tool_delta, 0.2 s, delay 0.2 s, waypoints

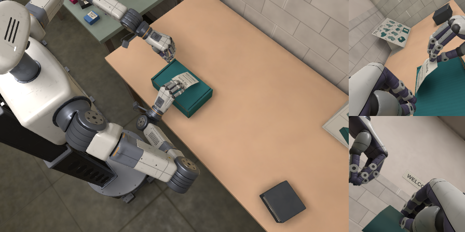R -57 980 552, 68 26 68, 15 -96 22, 0, tips 14 43 124, 19 54 125, 4 53 124, -12 48 120, -28 52 110. L -99 960 669, 28 95 -15, -84 31 44, 0, tips 14 -40 124, 21 -50 126, 4 -50 125, -13 -51 122, -27 -53 109. Camera 1933, -7 92 38, 100 7 0

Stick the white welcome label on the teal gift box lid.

R501490503500502494500t499515494i501488495m501492496r500501501l500501500 L505478516500500499500t501497499i500502499m500501500l500500500
